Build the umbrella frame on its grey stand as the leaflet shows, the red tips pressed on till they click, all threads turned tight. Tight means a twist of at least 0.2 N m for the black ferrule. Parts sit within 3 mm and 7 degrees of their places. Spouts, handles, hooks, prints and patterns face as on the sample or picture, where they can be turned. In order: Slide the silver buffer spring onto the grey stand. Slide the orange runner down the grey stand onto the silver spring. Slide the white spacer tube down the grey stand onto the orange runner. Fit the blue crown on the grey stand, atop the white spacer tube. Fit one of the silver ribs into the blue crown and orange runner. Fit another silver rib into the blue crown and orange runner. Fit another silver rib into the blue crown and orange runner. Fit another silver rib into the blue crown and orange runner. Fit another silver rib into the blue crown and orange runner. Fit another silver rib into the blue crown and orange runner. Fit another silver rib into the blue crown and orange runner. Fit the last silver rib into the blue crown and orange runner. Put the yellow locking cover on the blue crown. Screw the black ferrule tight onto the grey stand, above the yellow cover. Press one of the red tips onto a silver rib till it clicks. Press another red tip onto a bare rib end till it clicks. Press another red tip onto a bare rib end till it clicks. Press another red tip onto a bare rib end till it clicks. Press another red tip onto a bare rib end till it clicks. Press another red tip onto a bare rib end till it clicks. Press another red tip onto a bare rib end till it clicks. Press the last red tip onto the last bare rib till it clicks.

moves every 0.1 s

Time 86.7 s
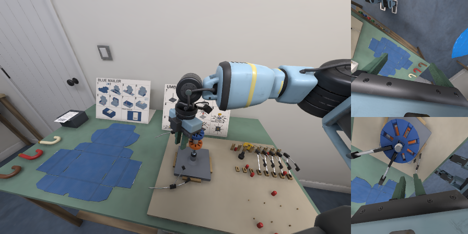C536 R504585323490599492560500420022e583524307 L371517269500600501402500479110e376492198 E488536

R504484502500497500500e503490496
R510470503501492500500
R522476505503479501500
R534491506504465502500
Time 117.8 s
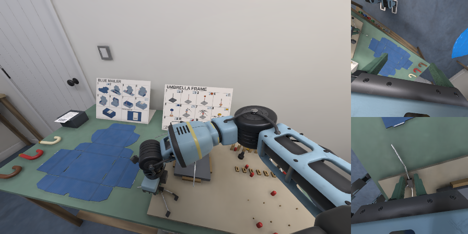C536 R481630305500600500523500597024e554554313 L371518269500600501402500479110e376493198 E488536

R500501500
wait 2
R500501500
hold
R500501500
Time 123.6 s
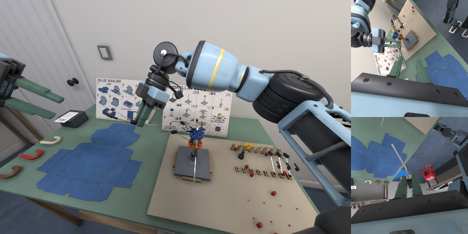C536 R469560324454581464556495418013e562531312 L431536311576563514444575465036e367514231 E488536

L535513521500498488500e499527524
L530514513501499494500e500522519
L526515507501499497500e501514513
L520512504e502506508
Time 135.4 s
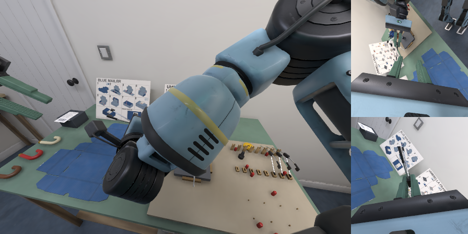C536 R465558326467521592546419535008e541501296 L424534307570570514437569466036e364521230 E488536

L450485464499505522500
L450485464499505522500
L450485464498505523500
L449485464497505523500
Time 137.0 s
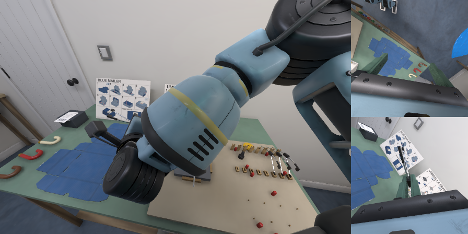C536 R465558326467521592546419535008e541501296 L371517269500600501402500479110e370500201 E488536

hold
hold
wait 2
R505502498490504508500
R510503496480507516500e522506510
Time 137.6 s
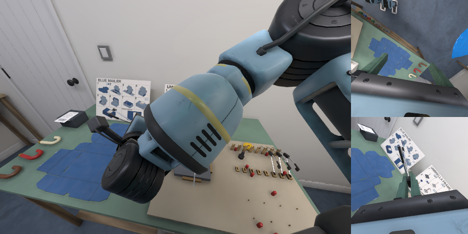C536 R466558325469528591554427541008e543502297 L371518269500600501402500479110e371500202 E488536

R513504496475509519500e529508512
R514505495474512520500e528512513
R513507494473515520500e524516513
R512507494473517520500e521516511
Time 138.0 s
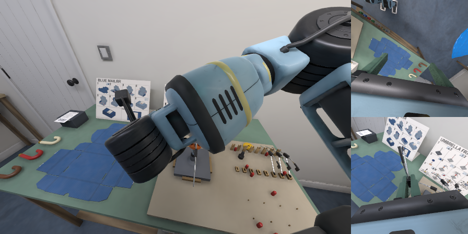C536 R472561323473554580580467549008e555507302 L371518269500600501402500479110e370500201 E488536

R513507495474519518500e518515509
R513507494475520517500e516515508
R512508493475522515500e513516508
R512509494475524514500e510514506
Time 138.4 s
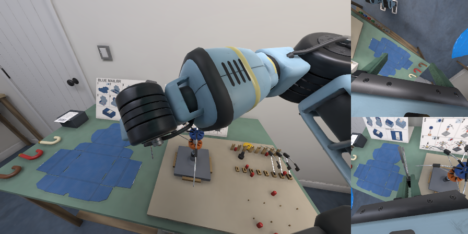C536 R478564320479576562597505525008e562513306 L371517269500600501402500479110e370500201 E488536

R512510494476525512500
R511511494477526510500
R511512494478528508500
R511512493478529506500
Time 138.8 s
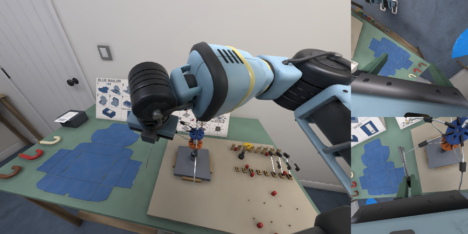C536 R483569317488591539595522479008e565520309 L371517269500600501402500479110e370500201 E488536

R511511493479530504500
R510511493480531502500
R510511493481531500500e500506503
R511511495482530499500
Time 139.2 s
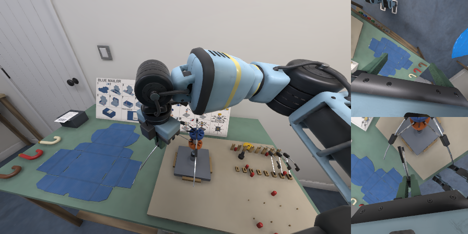C536 R488574314497599513574511433008e565524310 L371517269500600501402500479110e370500201 E488536

R515512500486524498500
R518513505491517497500
R516510507495509498500
R511507507
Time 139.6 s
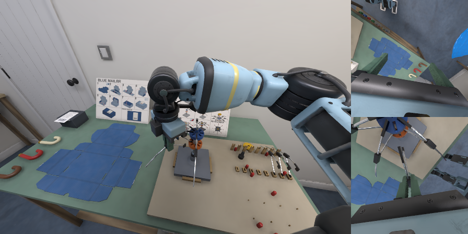C536 R494579316502600500557499418008e569528311 L371518269500600501402500479110e370500201 E488536

R506503505
hold
R500500500
hold
hold
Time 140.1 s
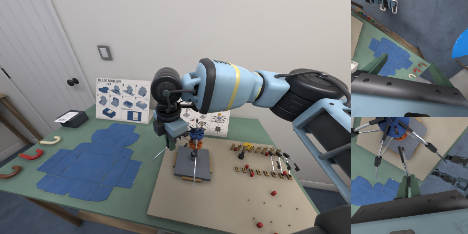C536 R495580317502600501558500418008e571529311 L371518269500600501402500479110e370500201 E488536

hold
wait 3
R508501506
R515502512
R516503512501500500500
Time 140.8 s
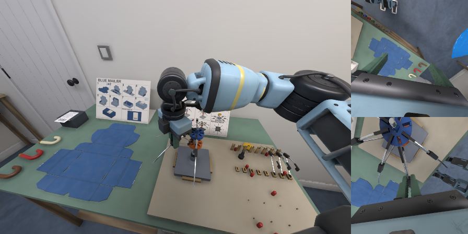C536 R499580320502600501557500418008e574530311 L371518269500600501402500479110e370500201 E488536

R512502509
R506501505
hold
R500500500
hold
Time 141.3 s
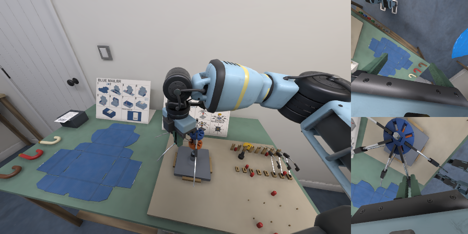C536 R502581322502600502558500418008e577530310 L371518269500600501402500479110e370500201 E488536

hold
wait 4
R501503500
R501506501500501500500
R501507501
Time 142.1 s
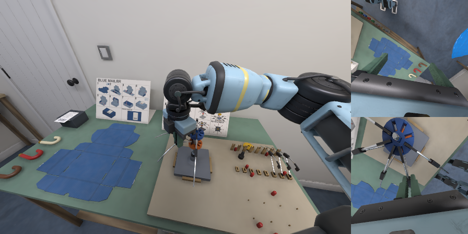C536 R502582322502600502557500418008e577531310 L371518269500600501402500479110e370500201 E488536

R500506500
R500507500
R500507500
R500505500
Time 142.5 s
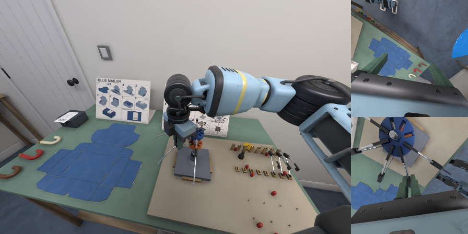C536 R502585322502600502557500418008e577532311 L371518269500600501402500479110e370500201 E488536

hold
R500500500
hold
R500500500500500500514
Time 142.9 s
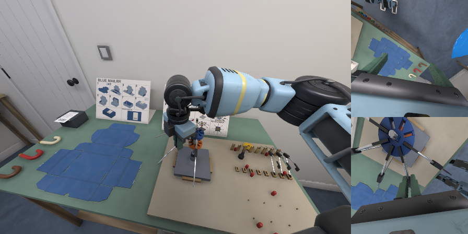C536 R502585322502600502557500418010e577532311 L371518269500600501402500479110e370500201 E488536

hold
hold
hold
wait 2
R502483500500498500500
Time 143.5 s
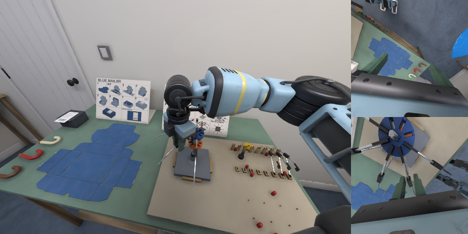C536 R502585322502600502557500418022e577532311 L371518269500600501402500479110e370500201 E488536

R508469501499492500500
R523473503499478500500
R539487504499464500500
R547493506499458500500
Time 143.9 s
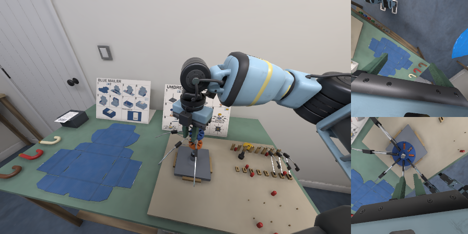C536 R515575323501600501584499446022e586530308 L371518269500600501402500479110e370500201 E488536

R548495506499456500500e541505486
R546495506499456500500e539505484
R546494505499457499500e536506483
R546495506500456500500e535507481
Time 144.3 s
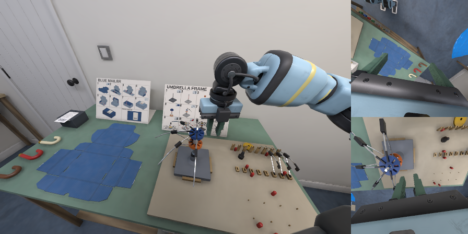C536 R535572326501600501600499509022e603533301 L371518269500600501402500479110e370500201 E488536

R546497506499456500500e535508479
R546499506499456500500
R545502506499456500500
R543507506500456500500
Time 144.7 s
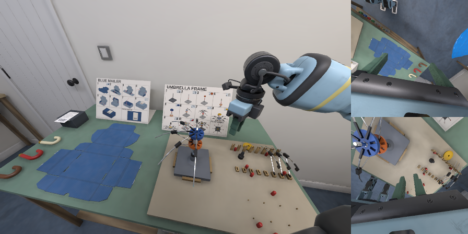C536 R555573328501600501573499569022e618537292 L371518270500600501402500479110e370500202 E488536

R542511506500456500500
R541517505500456500500
R540521505500456500500
R539524505500456500500e519508477
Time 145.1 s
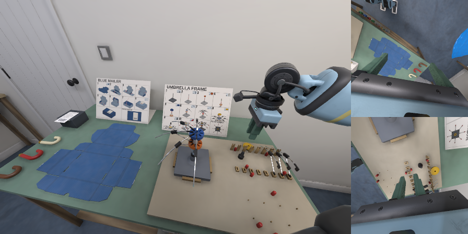C536 R574581330500600501515499599022e628543281 L371518269500600501402500479110e370500201 E488536

R539525505500456500500e516506478
R539525505500456500500e515507478
R538525505500456500500
R539527505500456500500
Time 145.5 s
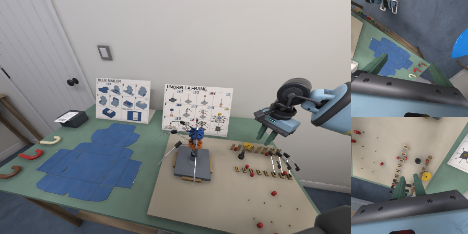C536 R591592332500600500450500587022e635545271 L371517269500600501402500479110e370500201 E488536

R539527506500456501500
R539527506500456501500
R537526505501457500500
R533523504501462500500
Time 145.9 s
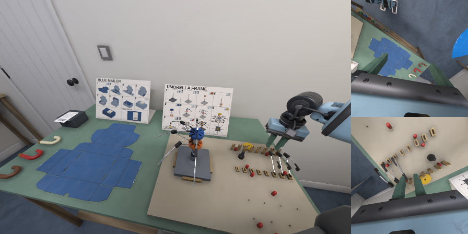C536 R608604334500600500408500539022e638548264 L371517269500600501402500479110e370500201 E488536

R527521503500470500500
R516518502500482500500
R506515501500492500500
R501508501
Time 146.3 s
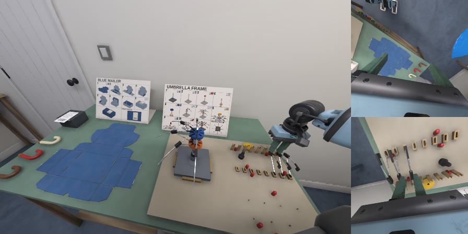C536 R614611335500600499401500517022e639549263 L371517269500600501402500479110e370500201 E488536

R500503500
hold
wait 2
R498510501501500500500
R496518502
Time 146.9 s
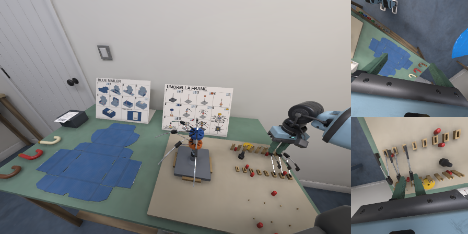C536 R614611335500600500401500517022e639549263 L371517269500600501402500479110e371500201 E488536

R497517502
R498511501
R499506500
R500504499500500499478
